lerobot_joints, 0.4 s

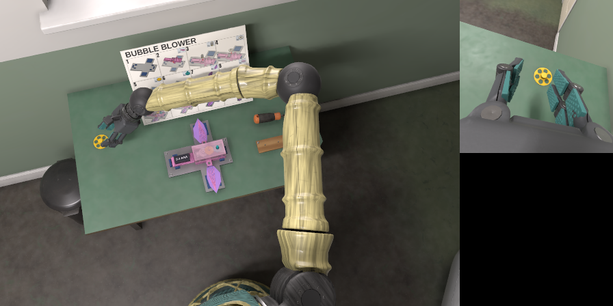R joints 104 42 59 97 123 27 -34, 841 -78 857, 27 63 -73, 92 -40 0, 55. Torso joints 580. Base. Camera 155 -78 2141, 28 -21 -94, -61 -79 0
{"j1.pos": 103.9, "j2.pos": 41.8, "j3.pos": 58.6, "j4.pos": 97.3, "j5.pos": 122.7, "j6.pos": 27.2, "j7.pos": -33.5, "grip.pos": 49, "t1.pos": 579.8, "forward.pos": 0.0, "left.pos": 0.0, "turn_left.pos": 0.0}

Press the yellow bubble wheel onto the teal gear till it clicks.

{"j1.pos": 98.7, "j2.pos": 35.5, "j3.pos": 61.3, "j4.pos": 88.2, "j5.pos": 125.9, "j6.pos": 27.2, "j7.pos": -37.7, "grip.pos": 49, "t1.pos": 579.8, "forward.pos": 0.0, "left.pos": 0.0, "turn_left.pos": 0.0}
